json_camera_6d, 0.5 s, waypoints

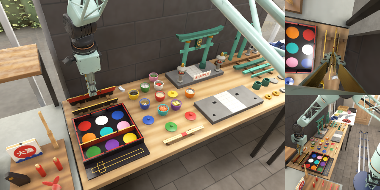R -237 -18 900, -7 66 75, -43 -70 57, 4. Base. Camera 1468, 1 -75 -66
{"arm": {"position": [-0.237, -0.018, 0.900], "rotation": [-0.901, 0.277, -0.335, -0.428, -0.698, 0.574], "gripper": 0.004}, "base": [0.000, 0.000, 0.000]}

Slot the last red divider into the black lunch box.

{"arm": {"position": [-0.185, 0.055, 0.820], "rotation": [-0.901, 0.279, -0.332, -0.434, -0.612, 0.661], "gripper": 0.000}, "base": [0.000, 0.000, 0.000]}
